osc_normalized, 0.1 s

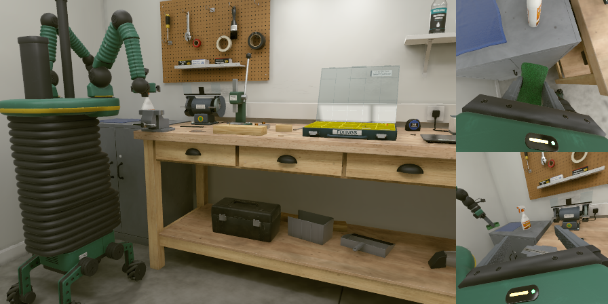R 253 -337 892, 85 52 -7, 52 -85 2, 110. L 458 181 843, 38 -7 -92, -41 -90 -10, 48. Base. Camera -1250 -1542 879, 89 43 -17, 43 -90 -1

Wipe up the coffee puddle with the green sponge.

[0.000, 0.000, 0.000, 0.000, 0.000, 0.000, -1.00, 0.000, 0.000, 0.000, 0.000, 0.000, 0.000, 0.17, -0.018, -0.144, -0.011]
